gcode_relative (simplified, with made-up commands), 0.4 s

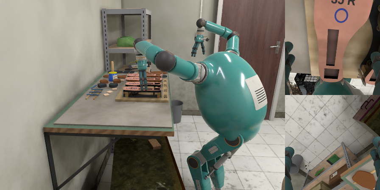R 372 -279 192, 0 0 -100, 0 100 0, 126, tips 0 -75 146, 12 74 147, -12 74 147. L 287 414 98, -8 -7 -99, 68 -73 -1, 126, tips 0 75 146, 12 -73 147, -12 -73 147. Base. Camera -618 1293 466, 69 -65 -33, -69 -72 -1

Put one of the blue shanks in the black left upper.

T2 G91 G1 X12.4 Y9.8 Z0.2 A0.0 B0.0 C-0.5 S106.1
T2 M100 (thumb) 0.0 -12.7 0.5
T2 M100 (index) 0.0 11.9 -0.2
T2 M100 (middle) 0.0 13.5 0.3
